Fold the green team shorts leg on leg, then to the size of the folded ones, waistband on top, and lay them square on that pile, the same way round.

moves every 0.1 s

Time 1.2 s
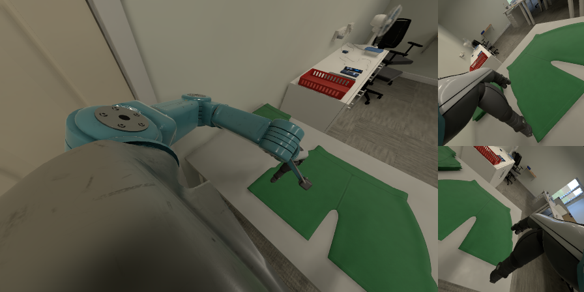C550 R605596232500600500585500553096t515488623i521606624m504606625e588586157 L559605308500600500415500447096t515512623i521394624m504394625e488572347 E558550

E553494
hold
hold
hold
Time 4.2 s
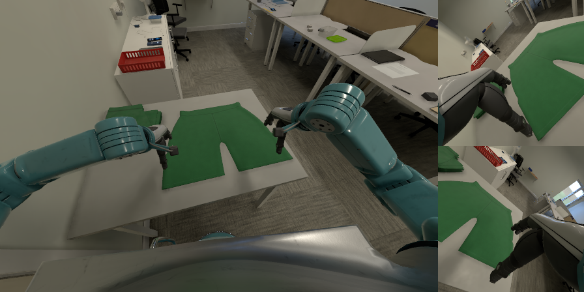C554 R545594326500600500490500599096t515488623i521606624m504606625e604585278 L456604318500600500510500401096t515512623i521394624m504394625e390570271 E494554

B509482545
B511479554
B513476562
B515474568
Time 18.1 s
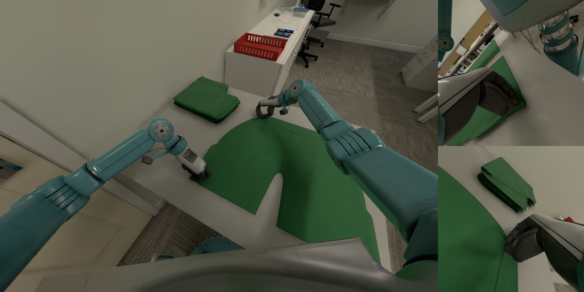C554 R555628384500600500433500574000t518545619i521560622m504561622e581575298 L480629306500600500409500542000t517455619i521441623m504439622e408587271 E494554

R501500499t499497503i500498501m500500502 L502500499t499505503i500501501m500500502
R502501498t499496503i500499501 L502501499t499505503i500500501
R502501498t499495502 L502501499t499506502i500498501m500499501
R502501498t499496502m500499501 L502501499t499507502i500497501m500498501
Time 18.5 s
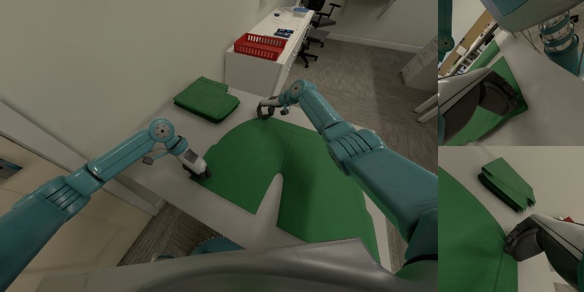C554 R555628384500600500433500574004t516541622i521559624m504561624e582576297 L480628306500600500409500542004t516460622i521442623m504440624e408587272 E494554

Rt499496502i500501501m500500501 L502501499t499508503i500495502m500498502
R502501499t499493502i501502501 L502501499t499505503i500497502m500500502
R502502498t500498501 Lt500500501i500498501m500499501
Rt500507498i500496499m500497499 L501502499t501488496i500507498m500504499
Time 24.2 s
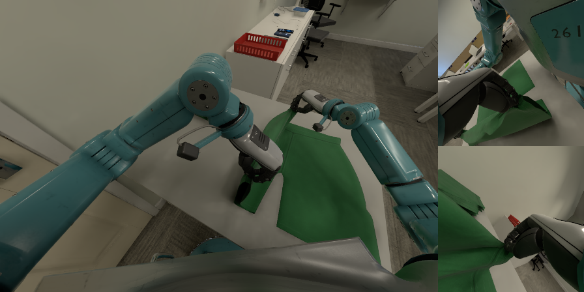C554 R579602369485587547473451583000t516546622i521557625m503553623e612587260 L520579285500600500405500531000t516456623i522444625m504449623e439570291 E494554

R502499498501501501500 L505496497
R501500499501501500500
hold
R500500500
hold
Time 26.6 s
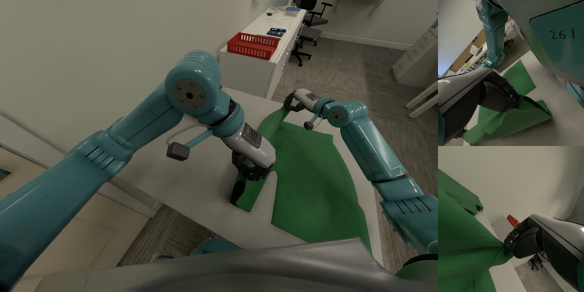C554 R571602372483587547471450582000t516546622i521557625m503553623e608590264 L516579285500600500404500527000t516456623i522444625m504449623e435571291 E494554

R474499510500496500500 L484500503500497500500 B497493485
R472500511500496500500 L482500503500497500500 B496492484
R470500510500497500500 L481500503500496501500 B496491482
R467500510501496500500 L479500504500496501500 B496491481
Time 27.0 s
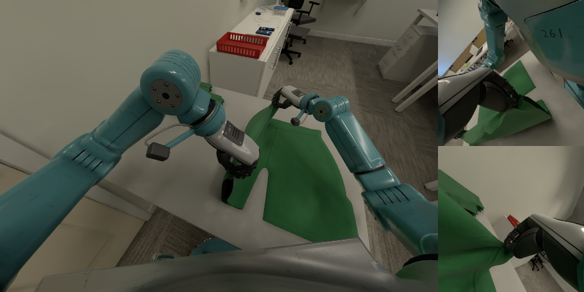C554 R559602377481587546467450580000t516546622i521557625m503553623e601591270 L508579287500600500402500522000t516456623i522444625m504449623e428572290 E494554

R465500511500496501500 L478499504500496500500 B496491480
R463500511500496500500 L477500503500495500500 B496490479
R461499510500495500500 L476500502500495500500 B496489478
R461500510500495500500 L476500502500495500500 B496489477
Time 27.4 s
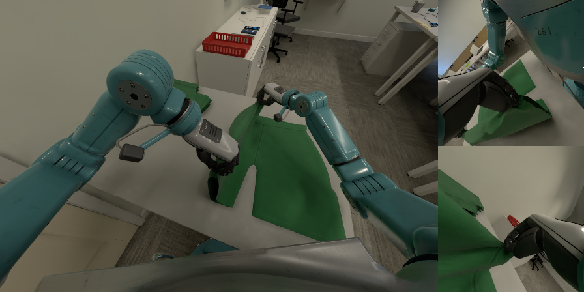C554 R543602381478587545462450578000t516546622i521557625m503553623e592592278 L498579288500600500401500515000t516456623i522444625m504449623e419573287 E494554

R460500510500495500500 L475500503500495500500 B496489477
R458499509501495500500 L474500502500495501500 B495489476
R457499508501495500500 L474500501500495501500 B495489476
R458500507500495500500 L474500500500495500500 B495489476
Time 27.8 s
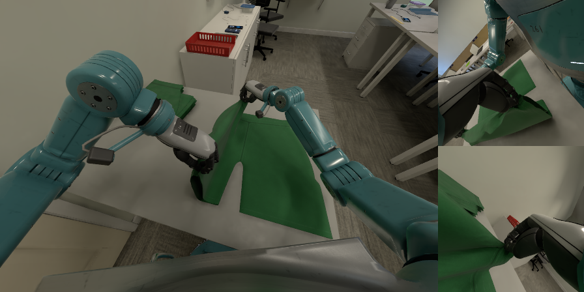C554 R525602385475587543456450575000t516546622i521557625m503553623e581591285 L487579289500600500400500508000t516456623i522444625m504449623e408573282 E494554

R458500507500495500500 L474500500499496500500 B495489477
R458500506500495500500 L474499500499496500500 B496489477
R459500505500496501500 L475499499500495500500 B496489477
R461500504500496501500 L476500499500495501500 B496489478
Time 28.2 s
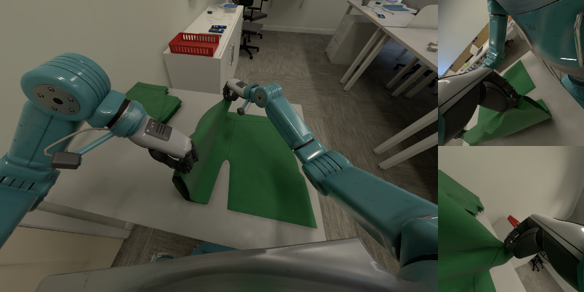C554 R507602388471587541451450571000t516546622i521557625m503553623e569589291 L476578289500600500400500501000t516456623i522444625m504449623e398573275 E494554

R462499503500496500500 L477500498500495501500 B495490479
R464499503501496500500 L478500498500496500500 B496491480
R465500502501496500500 L479500498500496500500 B496491481
R467500501500496500500 L481500498500496500500 B497491482
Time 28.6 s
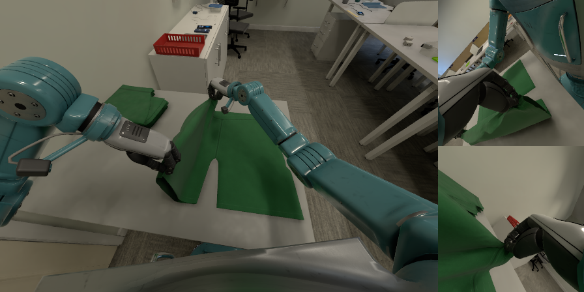C554 R492602389469586540447450568000t516546622i521557625m503553623e559585295 L467579288500600500400500494000t516456623i522444625m504449623e390572268 E494554

R470500500500496500500 L483500498500497500500 B497492483
R473500500500497500500 L484500498500497500500 B497493485
R476500500500497500500 L485500498500497500500 B497494487
R479500500 L487500497500498500500 B498494488
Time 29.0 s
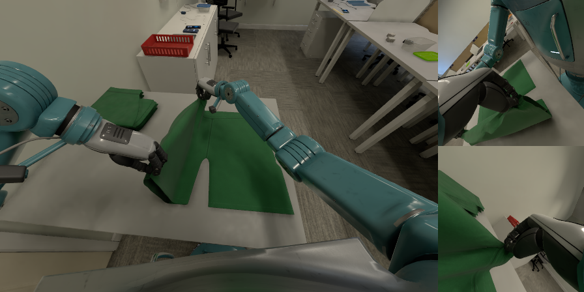C554 R480602389467587538443450565000t516546622i521557625m503553623e551581297 L460579287500600500401500490000t516456623i522444625m504449623e384571261 E494554

R483499500500498500500 L490500498500498500500 B498495490
R486500500 L492500499 B498496492
R489500500500499500500 L493499499500499500500 B499497494
R492500500 L495500499500499500500 B499498496
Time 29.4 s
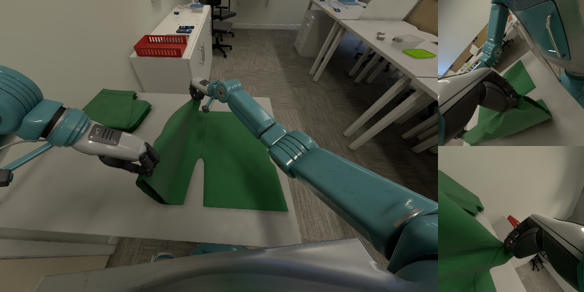C554 R473602388466587537442450564000t516546622i521557625m503553623e546578298 L456578287500600500401500487000t516456623i522444625m504449623e381570257 E494554

L498500500
R499499500
hold
hold
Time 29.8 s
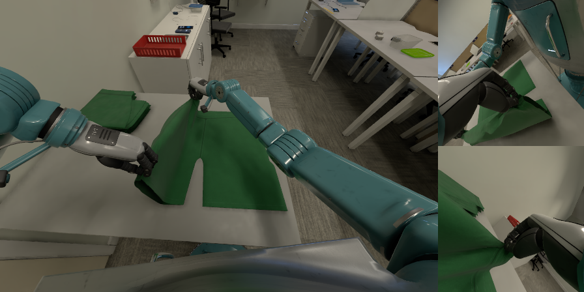C554 R472602389466587537442450564000t516546622i521557625m503553623e545577298 L456578287500600500401500487000t516456623i522444625m504449623e380569256 E494554

R500500500 L500500500
hold
hold
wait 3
R502499500 L503497500
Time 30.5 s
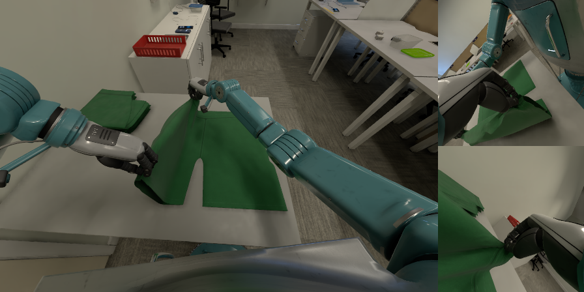C554 R472602388466587537442450564000t516546622i521557625m503553623e545577298 L456578287500600500401500487000t516456623i522444625m504449623e380569256 E494554

R504497500 L507495500
R507496500501500501500e511501502 L512492500
R508496499e514501502 L515489499
R510495499501500501500 L518488499
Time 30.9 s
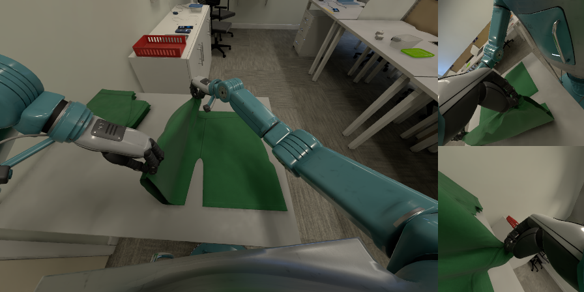C554 R475600388465586538442449563000t516546622i521557625m503553623e549578298 L461575286500600500401500487000t516456623i522444625m504449623e383569262 E494554

R510494499501500501500 L520488500
R511495499502500501500 L521489500
R511496499502501502500 L521490500
R511497499 L520492499
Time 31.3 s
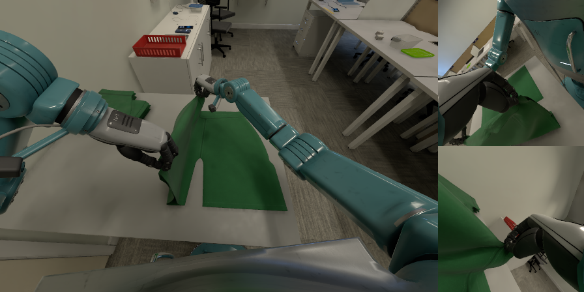C554 R480598388464584540444446563000t516546622i521557625m503553623e553580298 L470570287500600500401500487000t516456623i522444625m504449623e391567272 E494554

R511497500501500501500 L520494499500501500500
R510498499501500501500 L520496499
R510500499502500501500 L520498499
R510501499 L519500499
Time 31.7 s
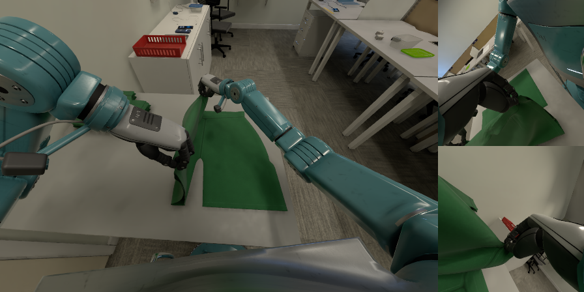C554 R484598388463583542444444561000t516546622i521557625m503553623e558582297 L478569286500600500401500488000t516456623i522444625m504449623e398565279 E494554

R510501500501499501500 L519502499500501499500
R510502500 L519504499
R510504500500498501500 L519507499500501500500
R510505500 L519509499500502500500
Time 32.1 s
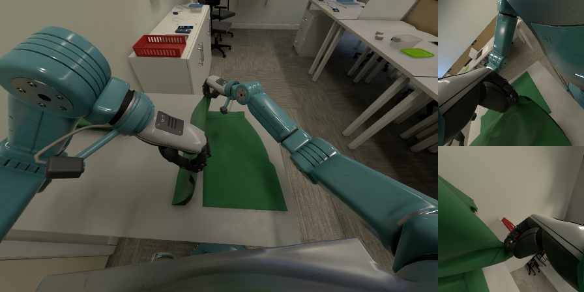C554 R488599388461582541444443560000t516546622i521557625m503553623e562583296 L486571286500600500401500489000t516456623i522444625m504449623e405566283 E494554

R510506500501499501500 L519511499
R509507499501499501500 L518513499500501500500
R509507500501498501500 L518514499500501500500
R509508500 L518515499500502500500
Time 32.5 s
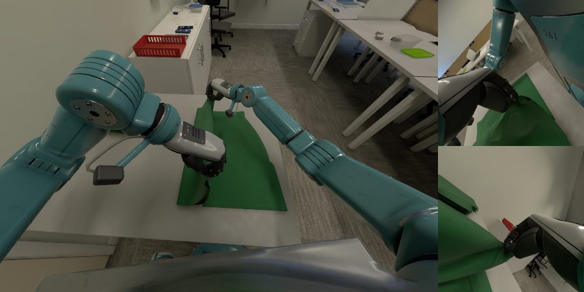C554 R492602387459581541443442558000t516546622i521557625m503553623e565584295 L494577285500600499400499492000t516456623i522444625m504449623e411569285 E494554

R510508500500499500500 L517516499
R509509499501499500500 L517517498500501499500
R509509500501498501500 L518517498501502499500
R509509500 L518517499
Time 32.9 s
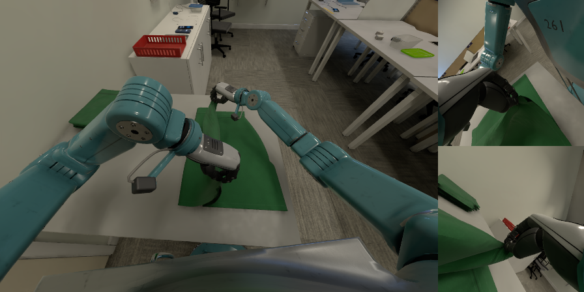C554 R496606387458581541442441556000t516546622i521557625m503553623e568585294 L502584285500600500400500494000t516456623i522444625m504449623e416573285 E494554

R509507500 L518517499500501500500
R509508499500499500500 L517517499500501500500
R509508500501498501500 L517516499500502500500
R509508500501498501500 L517515499
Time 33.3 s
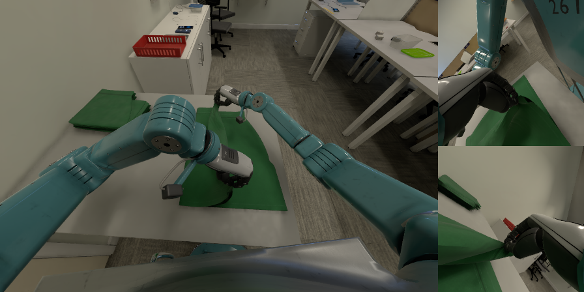C554 R500609387456580541442440555000t516546622i521557625m503553623e571585293 L509592285500600500400500496000t516456623i522444625m504449623e422577285 E494554

R509507500 L517514499500501500500
R509506500500499500500 L517514499
R508506500500498500500 L517514498500501499500
R508507500 L517514499
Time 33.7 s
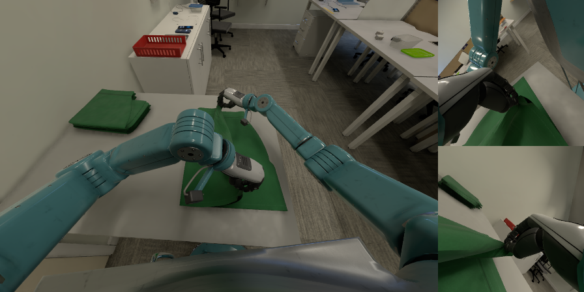C554 R504612387455580540441440553000t516546622i521557625m503553623e572586293 L517598284500600500400500497000t516456623i522444625m504449623e427580285 E494554

R508507499 L517515499500501500500
R509506499500499500500 L517515499
R509506500 L517514499501501500500
R509507500501499501500 L516514498
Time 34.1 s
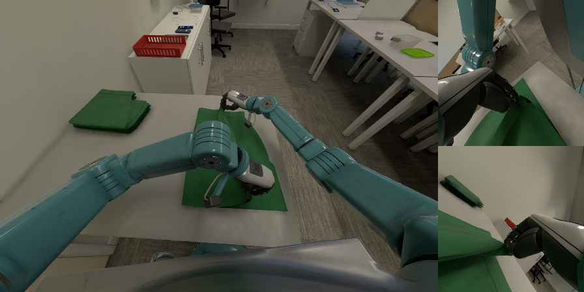C554 R507615387454580540440439552000t516546622i521557625m503553623e573587292 L524604284500600500400500499000t516456623i522444625m504449623e433583284 E494554

R508507500501499501500 L516515499500501500500
R508507500500498500500 L516515499
R508506500 L516515499500501499500
R508506500500499500500 L516515499500501499500
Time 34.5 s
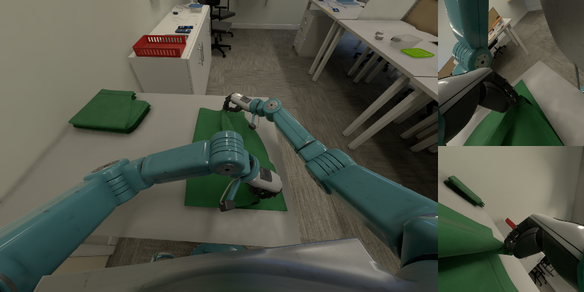C554 R511617387453579539439439551000t516546622i521557625m503553624e573588291 L531611283500600500400500500000t516456623i522444625m504449623e438585282 E494554

R508506500 L516515499
R508506500500499500500 L515514498500501500500
R506505499 L512512499
R504504500500499500500 L509509499
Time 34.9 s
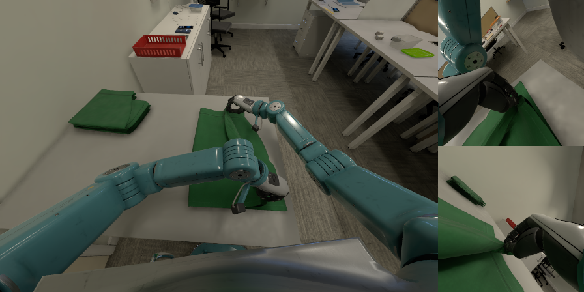C554 R514620387453579539439439550000t516546622i521557625m503553624e573588290 L537616283500600500400500501000t516456623i522444625m504449623e443587281 E494554

R503503500 L506506499e504499501
R502501500 L504503500e501497502
hold
hold
hold
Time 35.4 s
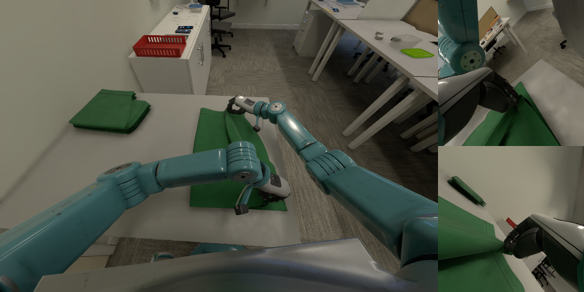C554 R514620387452579538439439550000t516546622i521557625m503553624e573588291 L538618283500600500400500501000t516456623i522444625m504449623e444586281 E494554

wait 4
L501501499
R501501500 L502502499e500495504
R503502500 L504503499e501493506
R504503501 L505504500e502493506
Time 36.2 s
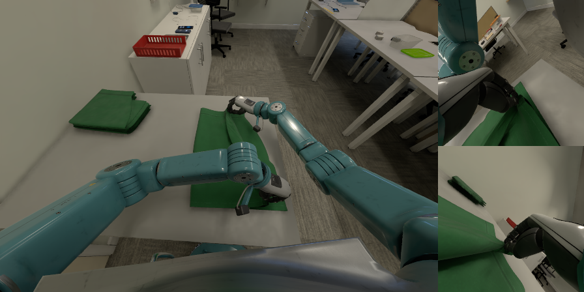C554 R515621387452579538438439550000t516546622i521557625m503553624e573588290 L539618283500600500400500501000t516456623i522444625m504449623e445585282 E494554

R505503501500500499500 L506506500500501500500e503495504
R505503500499500499500 L507507500e504495503
R506503500499500499500 L507507499e505495503
R506503500 L507506499e505496503
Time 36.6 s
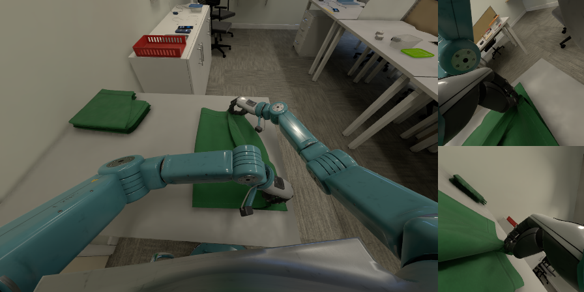C554 R517622387453580538438440550000t516546622i521557625m503553624e573588291 L541621283500600500400500502000t516456623i522444625m504449623e446582284 E494554

R505503500500500499500 L507506500e505498501
R504503500499500499500 L506506500
R503502500 L504504499
R503502500 L503502499
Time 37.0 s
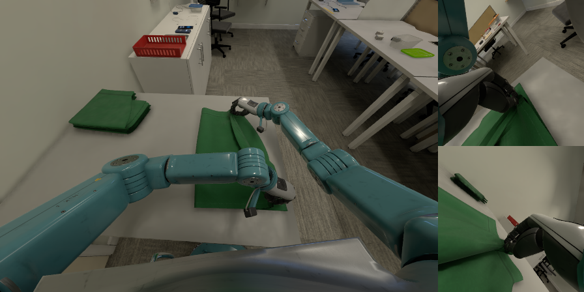C554 R519623387454581537437441551000t515546622i521557625m503553624e574588291 L544624283500600500400500502000t516456623i522444625m504449623e448582284 E494554

hold
hold
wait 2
R501499501t505530482 L501500500t504468481i497525488
R502498500t503519490i499483492m501495497 L502500500t502479489i498517492m500504498
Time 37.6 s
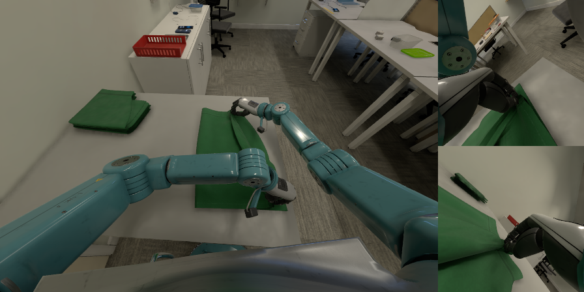C554 R519623387454581537437441551000t516546622i521557625m503553624e574588291 L544624283500600500400500502000t516456623i522444625m504449623e449582284 E494554

R502497500t501500499i500495498m501503500 L503499500t500498499i499504498m500496501
R502498500t499490502i500501500m501505501 Lt499507501i499499500m500493502
R502498500t499484503i499506501m500510502 L502499500t499514502i499493501m500488503
R502498500t500487503i499504501m500506502 L502499500t499511502i499496501m500493502
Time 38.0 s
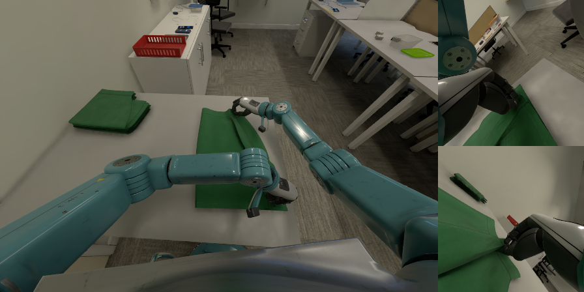C554 R520622387454581537437441551006t515537624i522558625m504558625e575588291 L545623283500600500400500502005t515462624i521442625m504442625e450582284 E494554

R502498500t500489501i499507500m500508501 L503498500t500510501i500493500m500493500
R502498500t500498500i500502500m500501500 Lt500502500i500498500m500499500
R503498500t500495500i500506500m500505500 L502499500t500505500i500494500m500494500
R503498500t500500499i500502500m500501500 L503499500t500501500i500498500m500498500
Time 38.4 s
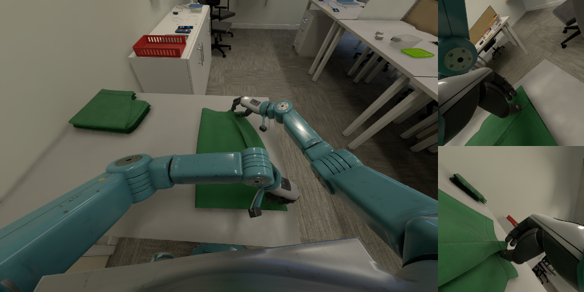C554 R521622387454581537437441551021t515529625i521564626m504564626e576587290 L546623283500600500400500502019t515470624i521436626m504436626e451582284 E494554

R503498500t500494500i500506500m500507500 L503499500t500507500i500493500m500493500
R502498500t500499500i500501500m500501500 L502499500t500502500i500498500m500499500
R502498499t500494500i500506500m500506500 L502499500t500507500i500494500m500494500
R502498499t500498500i500502500m500501500 L502499500t500502500i500499500m500499500
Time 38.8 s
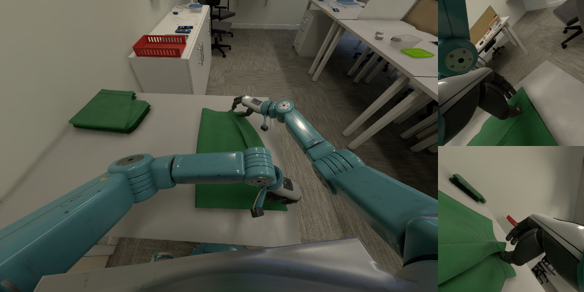C554 R522621387454581537437441551029t515525625i521569626m504569626e577587290 L547622283500600500400500502029t515475624i521431626m504431626e452581284 E494554

R503498500t500493500i500507500m500507500 L502499500t500507500i500494500m500493500
R502498500t500494500i500506500m500506500 L502499500i500494500
L502499500i500495500
hold
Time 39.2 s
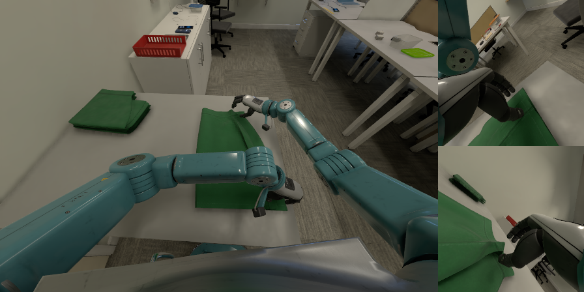C554 R523620386454581537437441551043t515518624i521576626m504576626e578587290 L548622283500600500400500502042t515482624i521424626m504424626e453581284 E494554

hold
hold
R501497500499499499500 L498498502
R501495499499497498500t501500500i500499500m500499500 L497496504500499500500
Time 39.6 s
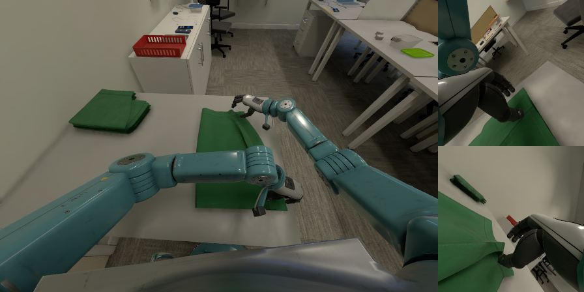C554 R523619386454582536436442550044t515517624i521577626m504576626e578587290 L548621283500600500400500502043t515482624i521424626m504424626e453581284 E494554

R501491499498495496500 L495494507e494491507
R501490497497494495500t500501500 L493493510500498500500i500501500m500501500e492485511
R501487497496493494500t500501500 L492492513500498500500e491486510
R500488496495491493500i500499500m500499500 L491491514500498500500t500499500
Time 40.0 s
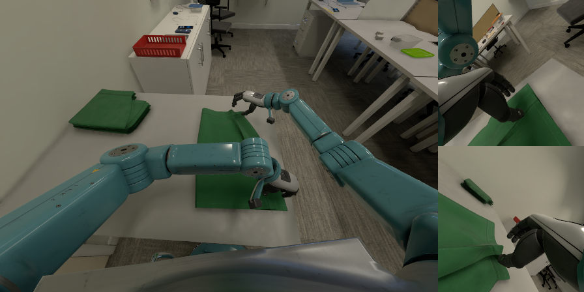C554 R524615385458586528427450546043t515518624i521576626m504576626e580582293 L545618288500600500400500499043t515482624i521425626m504425626e450576288 E494554

R500490496495491493500t500501500 L491492514500498500500
R499493495496491493500 L492495514500497500500e491490506
R499497494497491493500 L493498514e491486508
R498498494498490493500 L492500513500498500500e492489506
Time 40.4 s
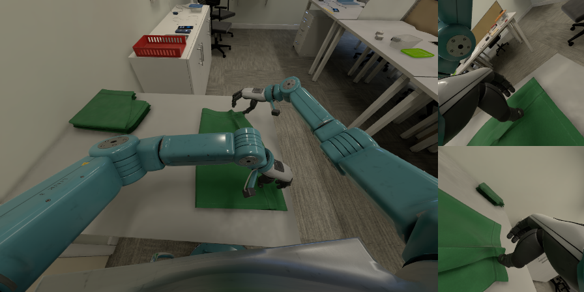C554 R524613382464592518417460538041t515519624i521575626m504575626e579576298 L541616294500600500400500496041t515481624i521425626m504425626e446572290 E494554

R497500493498490493500 L492500513500498500500
R496499493498490493500 L493500513500498500500
R497500493499490493500 L493500513500498500500
R497501493499490493500 L493500513500498500500
